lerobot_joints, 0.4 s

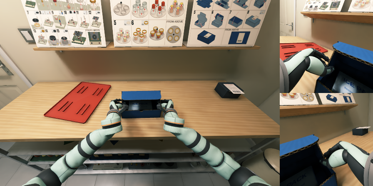R joints 34 29 -36 114 8 -86 149, 571 -118 98, 71 51 -49, 62 -77 11, 0, tips 17 33 104, 17 47 107, 4 42 104. L joints 32 23 -35 115 5 -92 148, 563 106 99, 73 -46 -50, -58 -81 -11, 12, tips 19 -29 104, 21 -57 107, 3 -50 105. Torso joints 249. Base. Head 0 33. Camera 145 0 525, 77 0 -64, 0 -100 0
{"right_j1.pos": 33.6, "right_j2.pos": 29.4, "right_j3.pos": -36.0, "right_j4.pos": 114.5, "right_j5.pos": 7.9, "right_j6.pos": -86.3, "right_j7.pos": 149.1, "right_grip.pos": 0, "right_thumb_x.pos": 17.2, "right_thumb_y.pos": 33.2, "right_thumb_z.pos": 103.9, "right_index_x.pos": 17.0, "right_index_y.pos": 46.9, "right_index_z.pos": 106.7, "right_middle_x.pos": 3.9, "right_middle_y.pos": 42.0, "right_middle_z.pos": 103.7, "left_j1.pos": 32.3, "left_j2.pos": 23.1, "left_j3.pos": -34.9, "left_j4.pos": 114.5, "left_j5.pos": 4.7, "left_j6.pos": -91.6, "left_j7.pos": 148.1, "left_grip.pos": 15, "left_thumb_x.pos": 18.6, "left_thumb_y.pos": -29.0, "left_thumb_z.pos": 104.3, "left_index_x.pos": 21.0, "left_index_y.pos": -56.8, "left_index_z.pos": 107.4, "left_middle_x.pos": 2.5, "left_middle_y.pos": -50.2, "left_middle_z.pos": 104.7, "t1.pos": 248.7, "forward.pos": 0.0, "left.pos": 0.0, "turn_left.pos": 0.0, "pan.pos": 0.3, "tilt.pos": 32.8}

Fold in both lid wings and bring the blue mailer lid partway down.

{"right_j1.pos": 33.7, "right_j2.pos": 29.5, "right_j3.pos": -36.1, "right_j4.pos": 114.3, "right_j5.pos": 8.4, "right_j6.pos": -86.0, "right_j7.pos": 148.8, "right_grip.pos": 0, "right_thumb_x.pos": 17.3, "right_thumb_y.pos": 44.0, "right_thumb_z.pos": 99.8, "right_index_x.pos": 16.5, "right_index_y.pos": 35.3, "right_index_z.pos": 102.6, "right_middle_x.pos": 3.9, "right_middle_y.pos": 41.2, "right_middle_z.pos": 103.2, "left_j1.pos": 28.9, "left_j2.pos": 22.1, "left_j3.pos": -34.6, "left_j4.pos": 120.4, "left_j5.pos": 4.5, "left_j6.pos": -95.3, "left_j7.pos": 146.9, "left_grip.pos": 40, "left_thumb_x.pos": 13.5, "left_thumb_y.pos": -17.4, "left_thumb_z.pos": 104.6, "left_index_x.pos": 17.8, "left_index_y.pos": -62.9, "left_index_z.pos": 105.2, "left_middle_x.pos": 3.5, "left_middle_y.pos": -61.7, "left_middle_z.pos": 104.7, "t1.pos": 248.6, "forward.pos": -0.1, "left.pos": 0.0, "turn_left.pos": 0.0, "pan.pos": 0.4, "tilt.pos": 32.8}
